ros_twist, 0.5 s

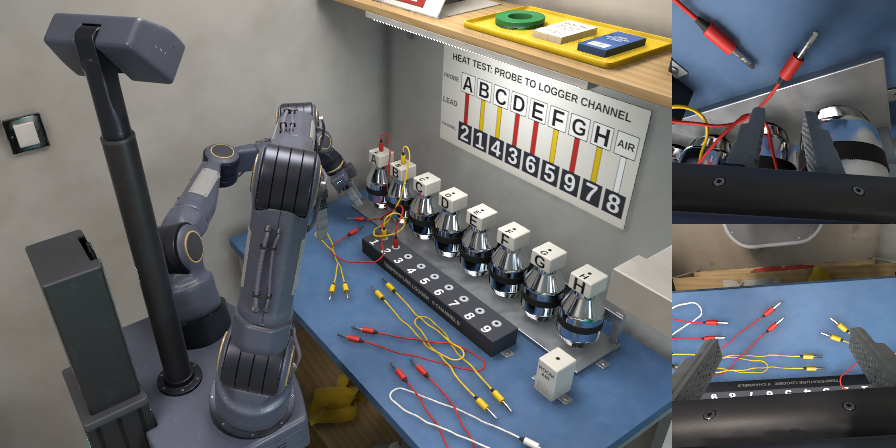R 307 33 346, 0 0 -100, 0 100 0, 110. L 696 413 83, 41 -27 -87, 54 84 -1, 32. Base. Camera -215 -931 1030, 44 72 -54, 83 -55 -5

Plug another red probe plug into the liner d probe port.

right_twist: {linear: {x: 0.000, y: 0.000, z: 0.000}, angular: {x: 0.00, y: 0.00, z: 0.00}}
right_gripper: {position: 0.110}
left_twist: {linear: {x: 0.003, y: 0.009, z: -0.055}, angular: {x: 0.03, y: 0.04, z: -0.09}}
left_gripper: {position: 0.032}
cmd_vel: {linear: {x: 0.000, y: 0.000}, angular: {z: 0.000}}
